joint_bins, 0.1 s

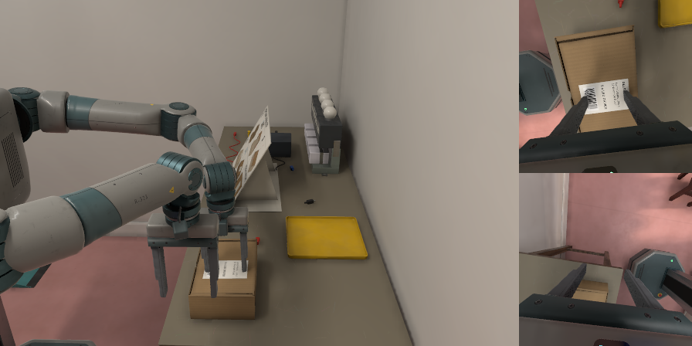R joints 101 44 -99 103 97 -86 -32, 606 -246 211, 0 0 -100, -100 0 0, 90. L joints 84 12 -93 81 -97 84 -21, 655 -2 86, 3 0 -100, 100 0 3, 85. Torso joints 636. Base. Camera 766 -967 817, -2 90 -43, 100 2 0

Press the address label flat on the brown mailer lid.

128 128 128 128 128 128 128 180 133 129 131 132 132 132 130 220 128 128 128 128
